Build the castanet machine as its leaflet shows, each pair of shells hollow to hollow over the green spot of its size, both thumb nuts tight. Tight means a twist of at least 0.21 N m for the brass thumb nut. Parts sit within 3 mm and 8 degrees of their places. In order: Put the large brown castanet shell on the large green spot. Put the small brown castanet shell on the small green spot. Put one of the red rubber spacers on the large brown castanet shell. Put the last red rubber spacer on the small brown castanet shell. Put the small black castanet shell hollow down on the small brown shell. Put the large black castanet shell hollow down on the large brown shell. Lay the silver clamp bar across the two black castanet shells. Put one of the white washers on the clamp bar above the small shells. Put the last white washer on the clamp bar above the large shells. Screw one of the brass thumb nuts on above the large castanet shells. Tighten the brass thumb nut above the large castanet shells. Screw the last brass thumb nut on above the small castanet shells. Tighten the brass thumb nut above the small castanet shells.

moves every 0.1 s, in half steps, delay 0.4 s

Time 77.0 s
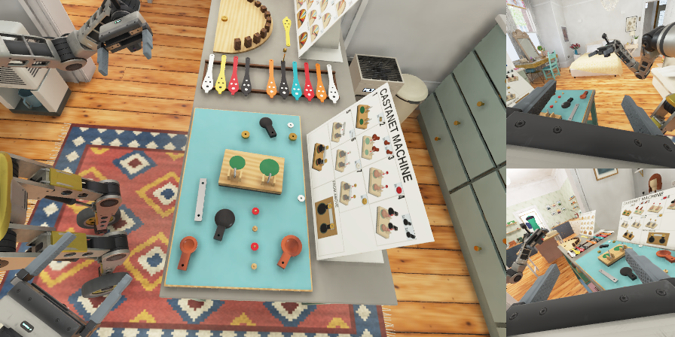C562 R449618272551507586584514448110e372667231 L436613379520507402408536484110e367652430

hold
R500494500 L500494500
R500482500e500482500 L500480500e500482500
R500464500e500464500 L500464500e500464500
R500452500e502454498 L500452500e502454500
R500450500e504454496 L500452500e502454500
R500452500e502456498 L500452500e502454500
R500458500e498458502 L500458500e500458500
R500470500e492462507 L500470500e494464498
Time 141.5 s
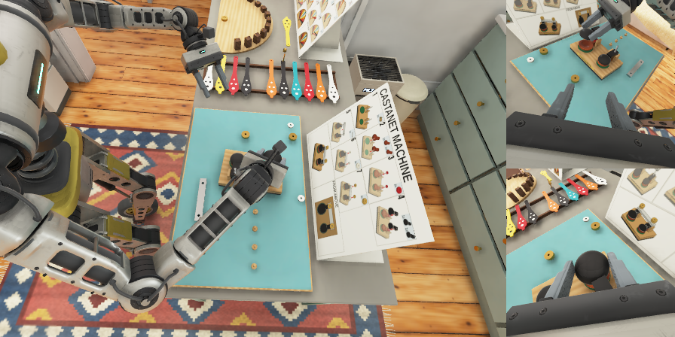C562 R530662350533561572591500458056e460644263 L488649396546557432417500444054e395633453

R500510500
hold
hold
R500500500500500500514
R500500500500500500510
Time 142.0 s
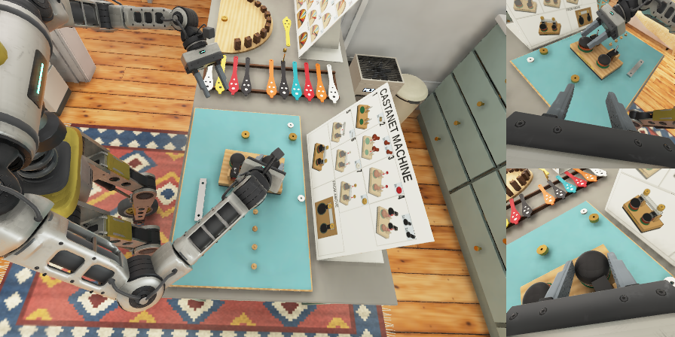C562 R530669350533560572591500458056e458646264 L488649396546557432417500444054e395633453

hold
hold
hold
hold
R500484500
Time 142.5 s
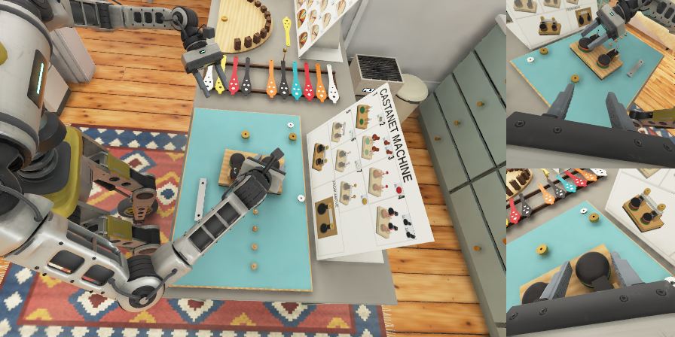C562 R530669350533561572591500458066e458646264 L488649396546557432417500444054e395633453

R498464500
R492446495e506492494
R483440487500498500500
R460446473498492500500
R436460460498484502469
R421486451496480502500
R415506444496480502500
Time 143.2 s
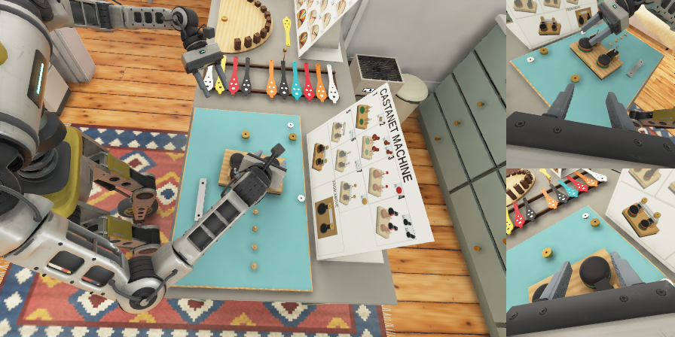C562 R529663350534560572591500458065e459645263 L488649396546557432417500444054e395633453

R413518444496480502500
R413522444496480502500
R413524446496480502500e440480434
R413524446496480502500e438474436 Le500506496
R415530446496480502500
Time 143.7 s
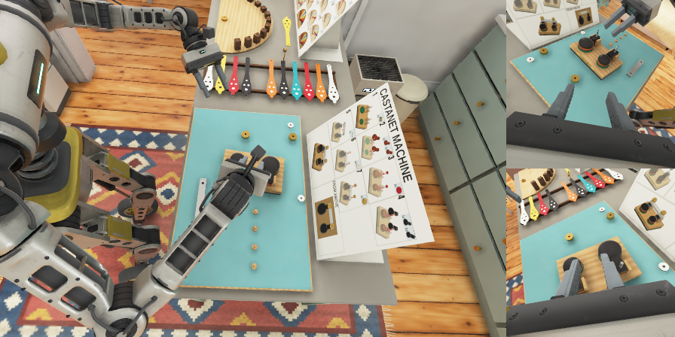C562 R513655339524563574595499470034e453642248 L488649396546557432417500444054e395633453

R423534449498480502500
R438540460498482502500
R454544471498486502500
R473542482498492500500
R487534491498496500500
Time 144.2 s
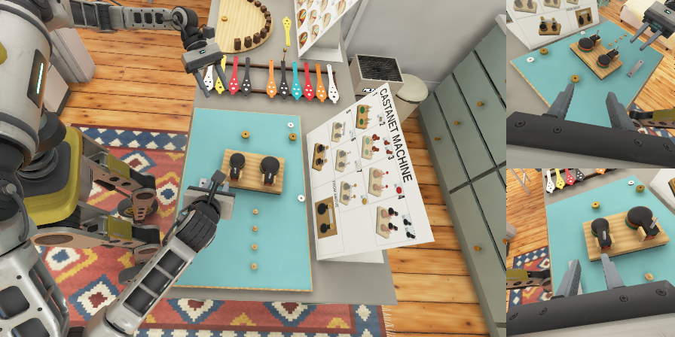C562 R490661325510566575599499487034e437635230 L488649396546557432417500444054e395634452

R496520498
hold
hold
hold
R500510504
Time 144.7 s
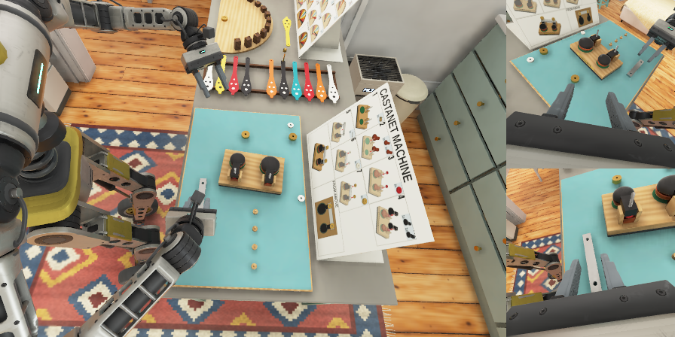C562 R479671318502567574600500497034e429631224 L488649396546557432417500444054e395634452

R499522510
R497530512
R497530508500498500500
R500526504
R500518502
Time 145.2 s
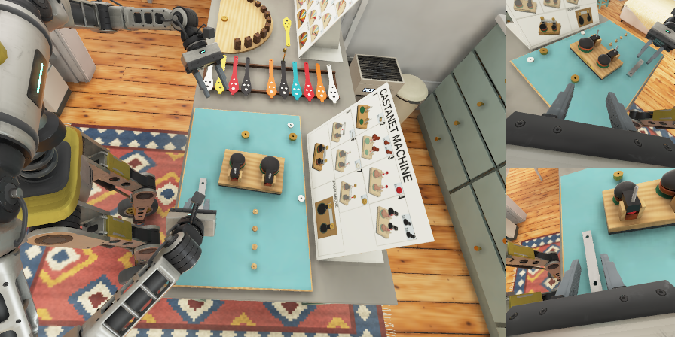C562 R479673318502567574600500497034e429632225 L488649396546557432417500444054e395634452

R500510500
hold
hold
R500500500500500500476
hold
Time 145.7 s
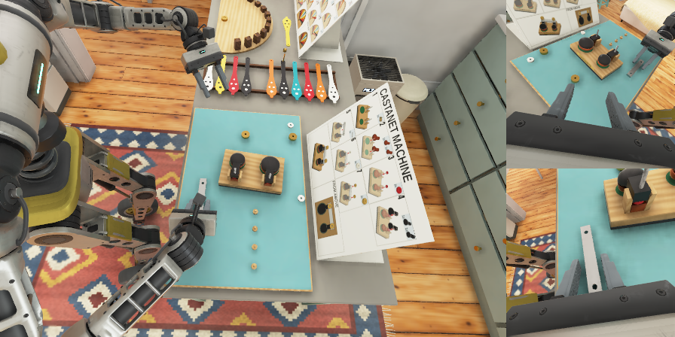C562 R479680320501567574600500498034e428636228 L488649396546557432417500444054e395634452

hold
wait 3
R500482500
R500460500
R500438500
R502422502
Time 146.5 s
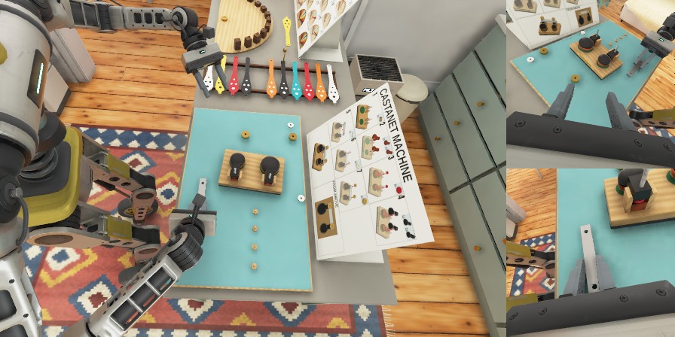C562 R479680320501567574600500498019e428636228 L488649396546557432417500444054e395634452

R506408506500502500500
R507404508498506502500
R514430507486526503500e532488504
R518460505474548504500e535506518
R522476507471562508500
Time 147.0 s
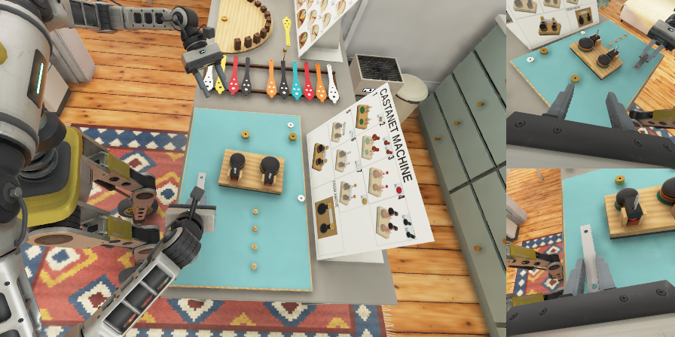C562 R479668320502567574600500498019e431631225 L488649396546557432417500444054e395634452

R527480510475566510500
R531486512479570509500
R531490516485570509500
R531496518494572506500
R533502518500572500500e546522571
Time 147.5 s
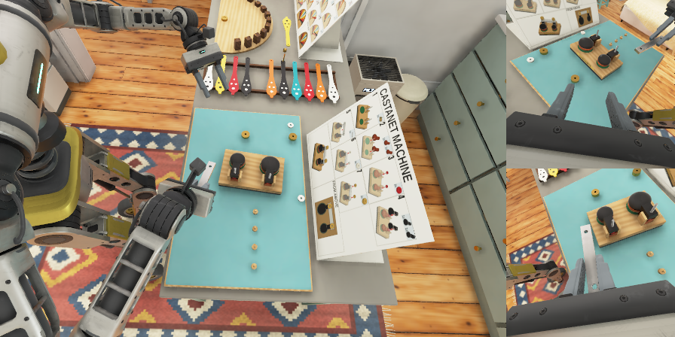C562 R483652322519578559595500468019e440630228 L488649396546557432417500444054e395634452

R533506518505570492500e545500551
R533508516507568484500e543488543
R527510514507560480500e536488538
R519512511505550478500e544472531
R516514507503546478500e567436524
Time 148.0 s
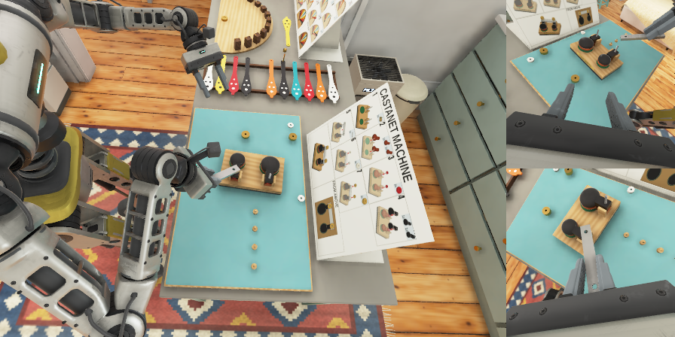C562 R491650326544585530556500417019e455640248 L488649396546557432417500444054e395634452

R516514501503544480500e576414533
R512516499501536482500e562426538
R506522498501522488500e534458530
R502520500500510496500e515480517
R500512500500504500500
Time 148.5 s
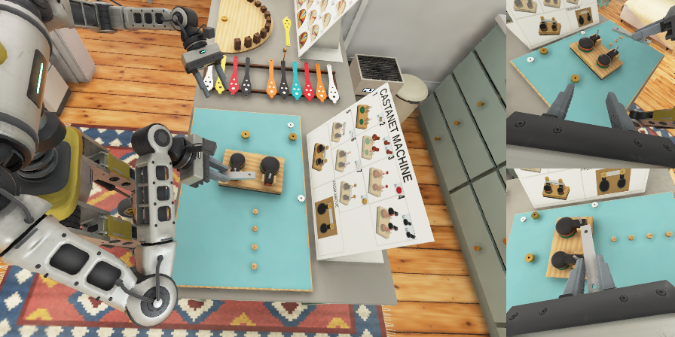C562 R498653329567574504507499400019e469632258 L488649396546557432417500444054e395634452

hold
hold
R500500500
hold
hold
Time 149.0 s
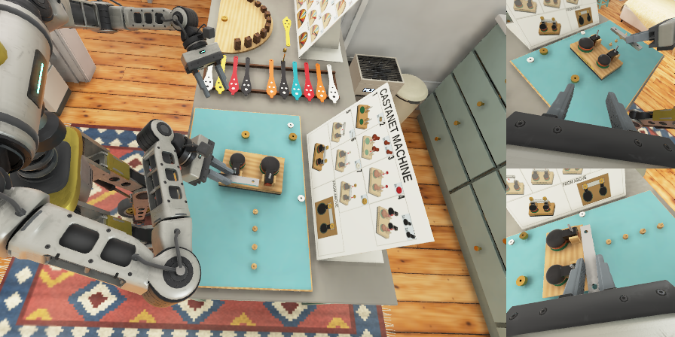C562 R500657329574567491488500401019e477621264 L488649396546557432417500444054e395634452

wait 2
R519500511e509486511
R539502525e519470521
R550502535e524460530
R550502533500498500500e522458529
R538502527e519462523
R525502518e511476517
R511504509e507482508
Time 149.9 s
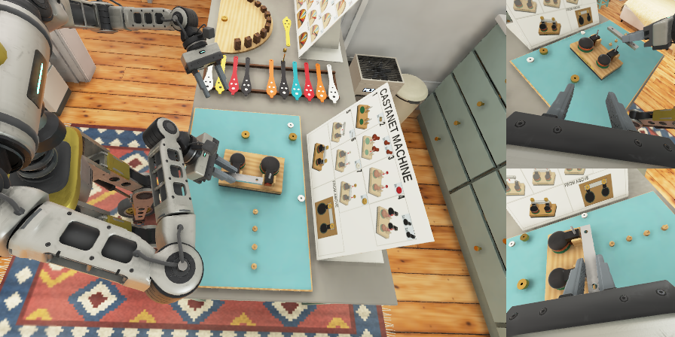C562 R504658331574567491488500401019e479619266 L488649396546557432417500444054e395634452

R504506502e504488504
R500506500e504488504
R500506500e504488504
R500506500e504488504
R500506500e504488504
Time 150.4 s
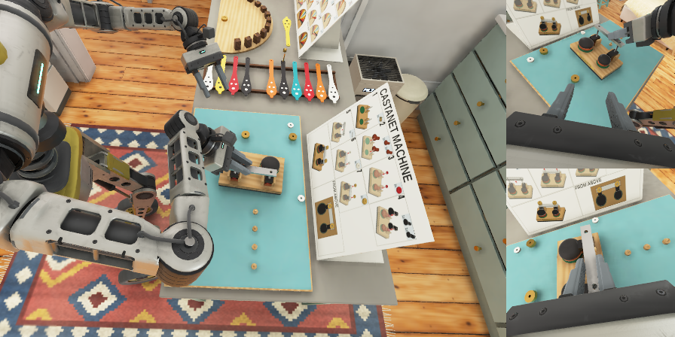C562 R513659337574567491489500401019e483610272 L488649396546557432417500444054e395634452

hold
hold
hold
R500512500e502494506
R500524500e503490510
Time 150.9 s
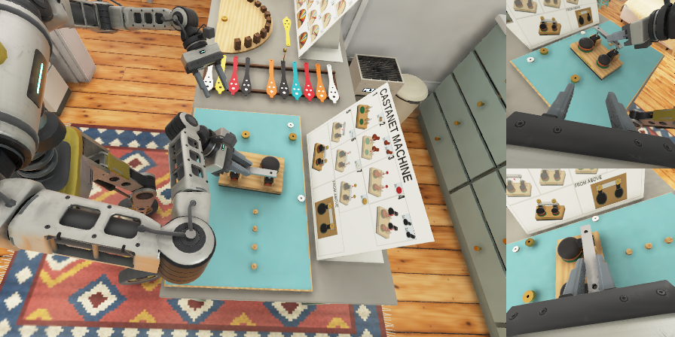C562 R513660338574567492489500401019e484607273 L488649396546557432417500444054e395634452

R500526500e501498508
R500520500e500506504
Re500504502
hold
R500500500
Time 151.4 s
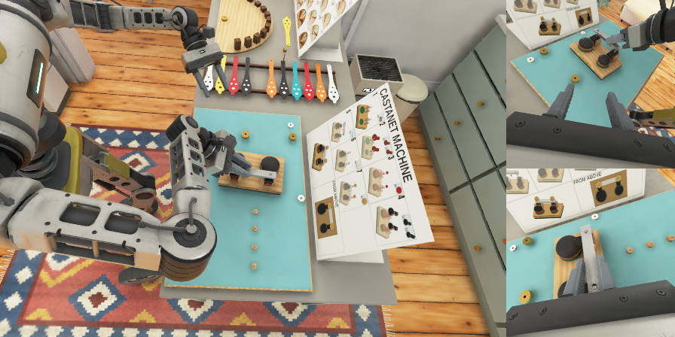C562 R513663338574567491489500401019e485606274 L488649396546557432417500444054e395634452

hold
R500500500500500500514
R500500500500500500509
hold
hold
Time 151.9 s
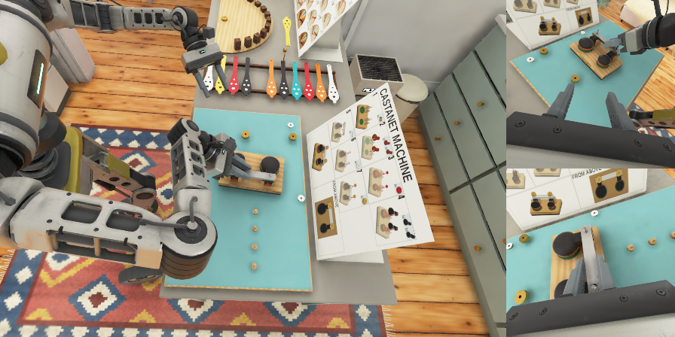C562 R513666338574567492489500401019e485607275 L488649396546557432417500444054e395634452

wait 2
R500484500
R502464498
R512450495500494502500
R527448492499486508508
R545462485499470520500
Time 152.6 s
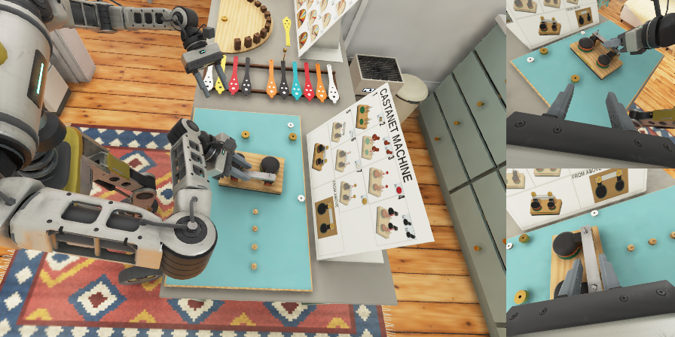C562 R513666338574567492489500401028e485607275 L488649396546557432417500444054e395634452

R557480482498454530500
R568498476498442530500e477460422
R574508475496438524500
R578512473497434512500
R580514473502434502500e486492469
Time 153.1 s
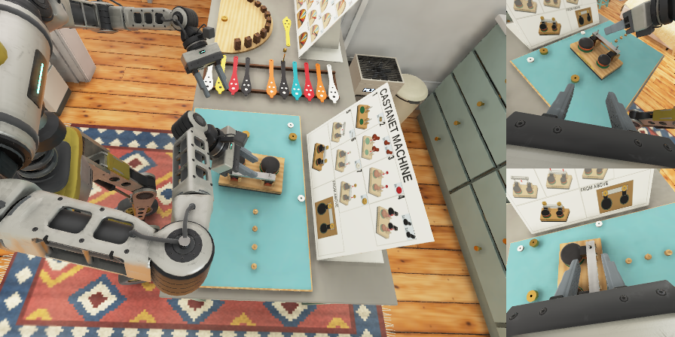C562 R518655336569572499500499400036e485599266 L488649396546557432417500444054e395634452

R572514477507442492500e488496475
R559514482511452485500
R549520487515456483500
R539524488517462483500
R530526494519466483500
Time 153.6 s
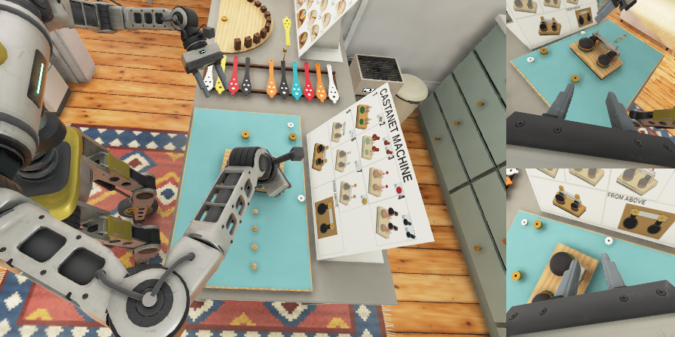C562 R538657329547583530554500416036e479592251 L488649396546557432417500444054e395634452

R526528496519468485500e484584501
R520534497521468485500e481598511
R512542497521472487500
R506540500515482491500
R502532502
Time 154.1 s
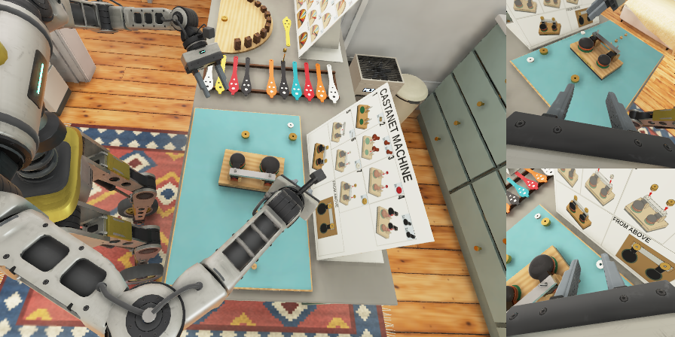C562 R550662326541570558581501442036e477601248 L488649396546557432417500444054e395634452

R500520502
hold
R500500500
hold
R502500500
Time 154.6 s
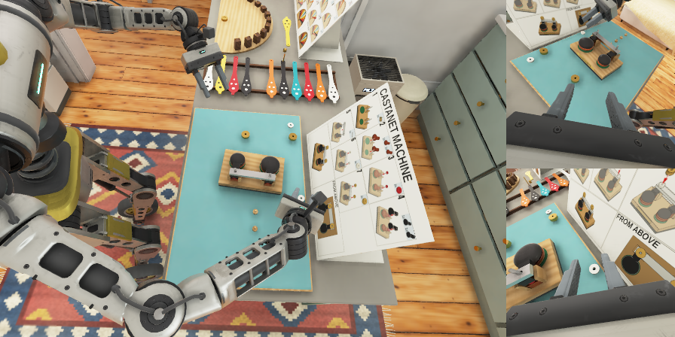C562 R553671325533558575591501459036e474619252 L488649396546557432417500444054e395634452

R502510506
R503520512
R503528512
R503530508500500498488
R502526504
R500520502
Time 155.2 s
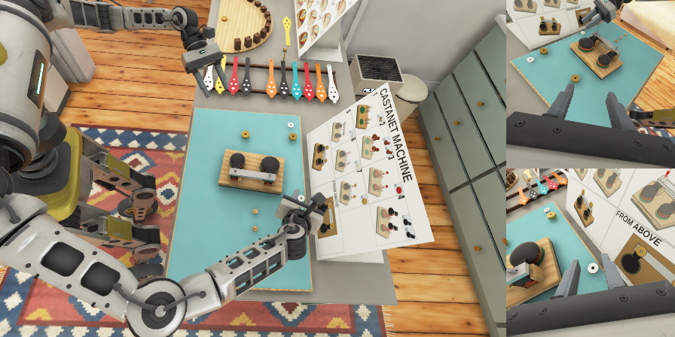C562 R554673326534558574591500459036e474620253 L488649396546557432417500444054e395634452

hold
hold
R502500498
R502500498500500500496
R500500500
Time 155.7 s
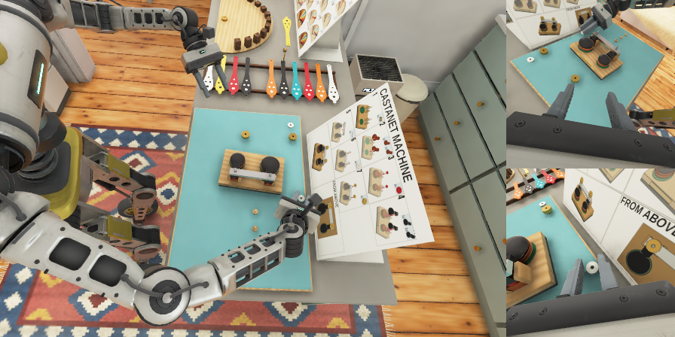C562 R554679328534557575591500459024e474624258 L488649396546557432417500444054e395634452

hold
hold
R500500500500500500494
hold
hold
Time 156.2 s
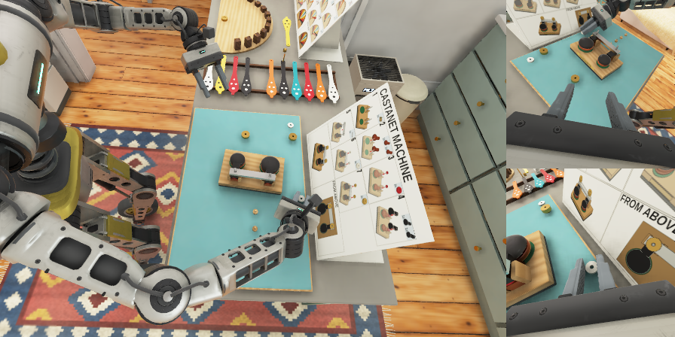C562 R554680328534557575591499459020e474624258 L488649396546557432417500444054e395634452

hold
R500482500
R500460500
R500438500
R496426502
R480416507500496500500
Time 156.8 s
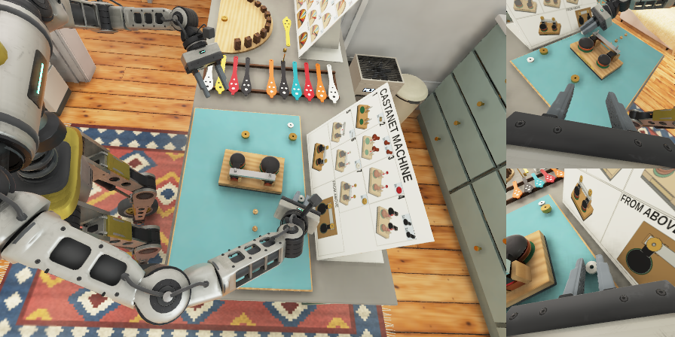C562 R554680328534557575591499459019e474624258 L488649396546557432417500444054e395634452

R455418515500492500500
R426440525500488500500
R406466532500482502500
R396486535500480502500
R394496535500480500500
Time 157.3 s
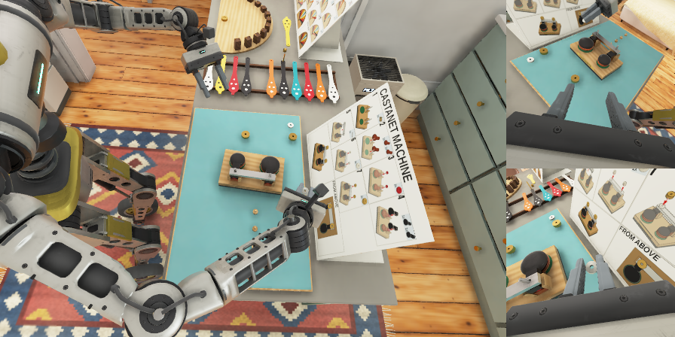C562 R553664328534557575591499460019e474615251 L488649396546557432417500444054e395634452

R394498535502480500500
R398500533502480500500e489490483
R410504530500482500500
R428506525500486500500
R449512517500490502500
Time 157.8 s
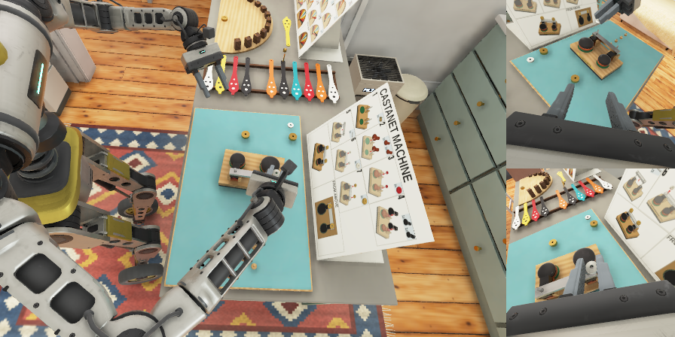C562 R528654336523558578596499473019e470609240 L488649396546557432417500444054e395634452

R469516510500494500500
R486512505
hold
hold
R500500500
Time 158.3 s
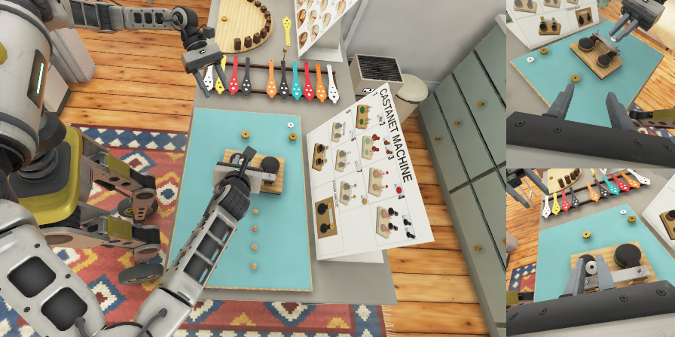C562 R507656343511557581599499487019e468607237 L488649396546557432417500444054e395634452

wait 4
R495500492
R489502483
R489506481
R493506488500500502500
R496506494
R498506498
